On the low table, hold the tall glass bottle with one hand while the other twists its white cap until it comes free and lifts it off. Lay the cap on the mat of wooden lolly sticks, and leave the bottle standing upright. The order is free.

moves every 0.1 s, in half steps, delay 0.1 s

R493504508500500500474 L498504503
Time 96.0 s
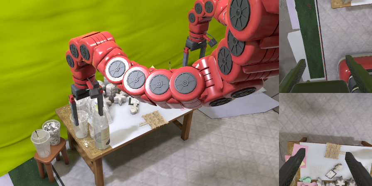C537 R561683527500600497416499445080e582609489 L461680442502600497583500556080e490610410

R471496513503500502500 L490498513505500503500
R451490515503508502500 L493498519512500507500
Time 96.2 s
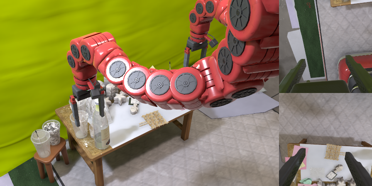C537 R561683527500600497416499445072e583609489 L461680442501600497583501556080e490611410

R423478513502520504500 L497494528522504510500
R394466510501532505500 L500490539530504516500
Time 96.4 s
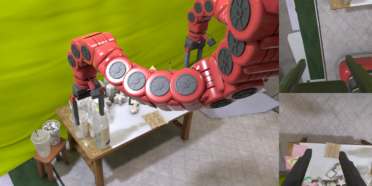C537 R558682527500600498415499447054e582608489 L461679443499600500583501555080e490611409

R372452504499542509500 L504488549538506518500e505526396
R367442498499548509500 L505486554543508521500e513528396
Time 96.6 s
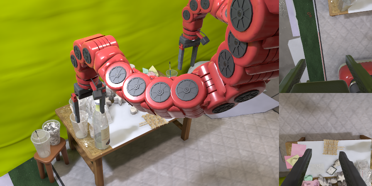C537 R551678528498600498411497455054e580606491 L461678446495600507584500554080e490611404

R365438488498550511500 L508482558548508521500
R369434478499550509500e438452475 L508480558548508521500
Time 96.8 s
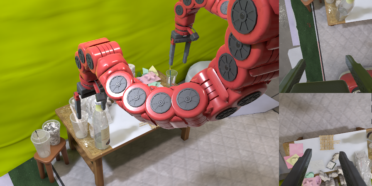C537 R541674527495600498405495468054e576602494 L462677450490598518585499552080e491614399

R375430472499550509500e445446472 L508480558548508521500
R377428464499550509500e448440469 L508478558548508521500
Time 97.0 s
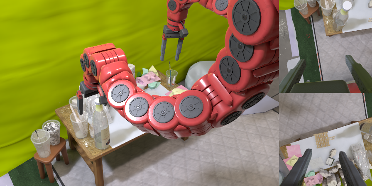C537 R532668525493600499402492482054e571598495 L463675454485594530586498550080e493616393

R382424463498552511500e456436469 L509480556547508523500e540536421
R387424456497552510500e455442462 L507476555547508523500e543540428
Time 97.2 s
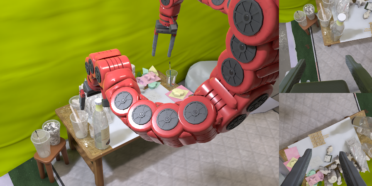C537 R523662522490599500401490495054e567593494 L464674458481589541588497548080e495618388

R393422453497552510500e459440459 L507476555547508523500
R398422449498552508500e458440454 L506472557549508524500
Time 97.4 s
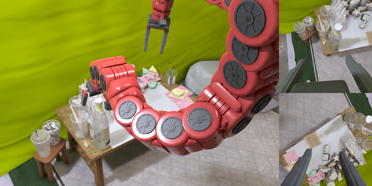C537 R514655519487599501401487510054e562587493 L464672462476582552589496546080e497622385

R401420448498552508500e460434453 L507472555549508524500
R402418446498552508500e455438450 L508476553547508523500
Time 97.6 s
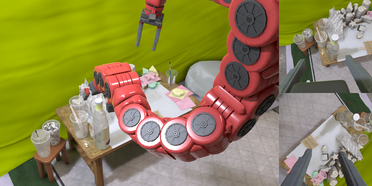C537 R507648515485599502404485523054e558583491 L465670466473574562590496543080e500625382

R402416442498552508500e457426451 L509474552547508523500
R405414441498552508500e455426446 L506472552547506523500
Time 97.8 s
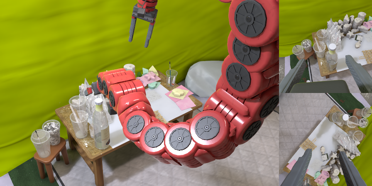C537 R499642510483598504409483537054e554577489 L466668470471564571591496541080e503627379

R408414439498552508500e454432440 L510472550549506524500
R409414437498550508500e457426440 L510472550549508524500
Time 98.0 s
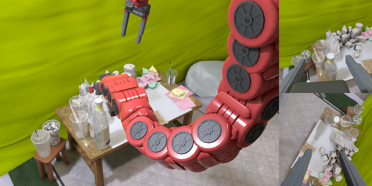C537 R492635505481598506415481549054e549571486 L467666474469553579592497539080e505631377

R420422443498546508500e462426443 L509476545542506523500e521522476
R432434453499540506500e470436448 L506484534535506519500e514516480
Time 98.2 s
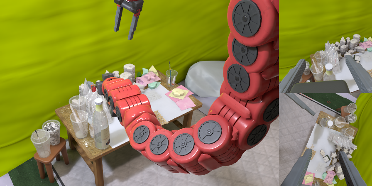C537 R486628500480598508423479560054e545566482 L468663478468541585593498537080e507634376

R449452468499528506500 L504488525524504514500e512504484
Le512504484
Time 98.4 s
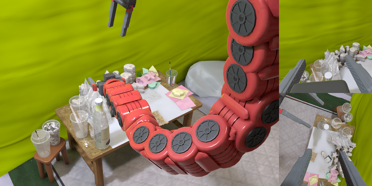C537 R481622496479597510430478568054e541560479 L469661481467531589594499535080e507635376

L498502508507500504500
hold
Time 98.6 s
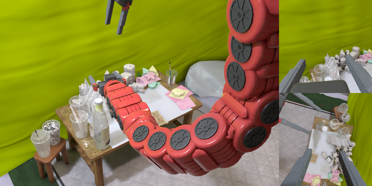C537 R479620494478597510434478572054e539557477 L469660481467527590594500535080e507635376

hold
hold
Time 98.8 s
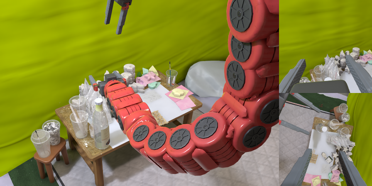C537 R478620494478597510434477572054e538557476 L469660482467526591594500535080e508635377

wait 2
R496506507 L496508502
R494508510 L495510504
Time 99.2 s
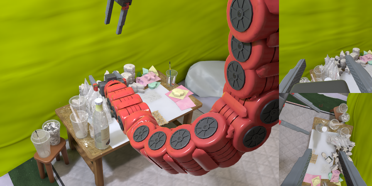C537 R478620494478597510434477572054e538557476 L469660482467526591594500535080e508635377

L495512504
hold
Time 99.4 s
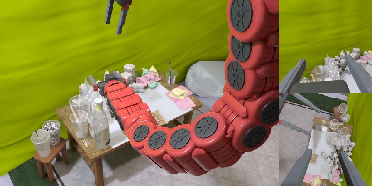C537 R478620495478597510434477572054e538557476 L469661482466526591594500535080e508635377

hold
hold
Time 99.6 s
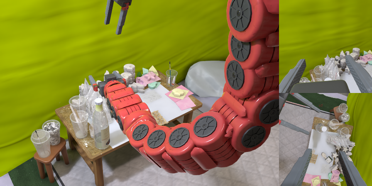C537 R478620495478597510434477572054e538557477 L469661482467526591594500535080e507635377

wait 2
R496508507501500498500 L497510501
R496516507e513514489 L497518501e510514478
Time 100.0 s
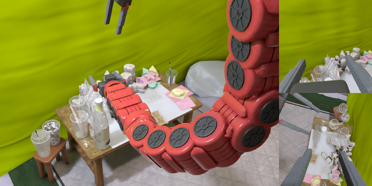C537 R478620495478597510434477572054e538557477 L469661482467526591594500535080e507635377

R495526504e513526489 L497528501e509524480
R495538504e515538490 L497540501e509536480
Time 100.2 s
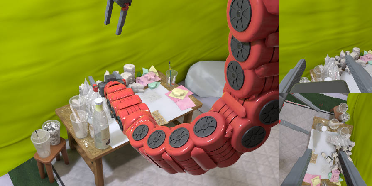C537 R478621495478597511434477572054e538557476 L469662482467526591594500535080e507635377

R495546504e514548492 L496548502e509546480
R496558507e516558493 L496560502e509554480
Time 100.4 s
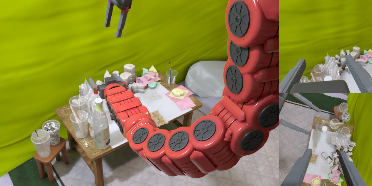C537 R478624495478597511434477572054e538559476 L469664482466526591594500535080e507638377

R497568505e516566493 L496570502e508562482
R496576507e516572493 L497578501e508564482
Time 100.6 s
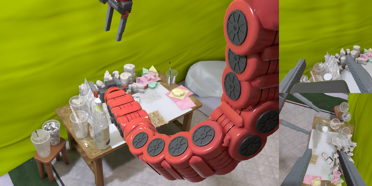C537 R478628495478597511434477572054e538563476 L469668482466526591594500535080e507641377

R495574504e514570492 L499576502e508562482
R495568504e514566492 L499572502e508560482
